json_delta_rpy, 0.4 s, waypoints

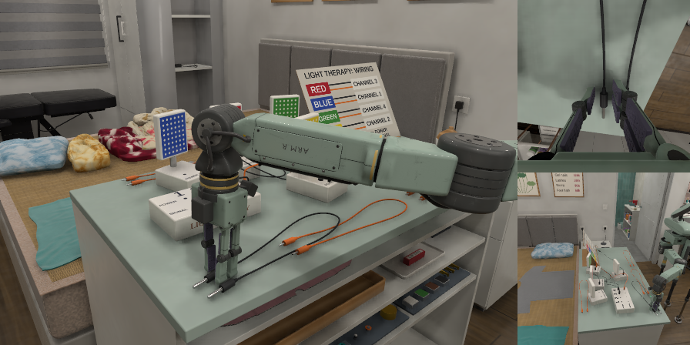R 576 584 863, 0 5 -100, -98 -19 -1, 29. Base. Camera 51 897 1272, 74 -57 -36, -61 -80 1

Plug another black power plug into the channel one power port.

{"arm": {"position": {"x": -0.3, "y": 0.2, "z": -5.0}, "rotation": {"roll": 0.0, "pitch": 0.1, "yaw": 0.0}, "grip": 0.00}}
